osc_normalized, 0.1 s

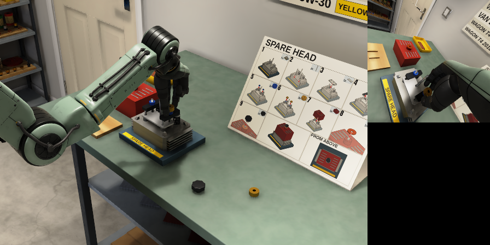R 710 -54 139, 0 -1 -100, 92 39 -1, 27, tips 19 33 149, 31 80 150, 8 79 150, -13 48 79. Base. Camera -168 -759 785, 68 51 -53, 59 -80 0

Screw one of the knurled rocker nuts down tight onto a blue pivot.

[0.002, 0.002, 0.001, 0.000, 0.002, 0.111, 0.67, 0.003, 0.012, -0.001, 0.000, -0.008, -0.005, 0.000, -0.008, 0.000, 0.000, 0.000, 0.000, 0.000, 0.000, 0.000]
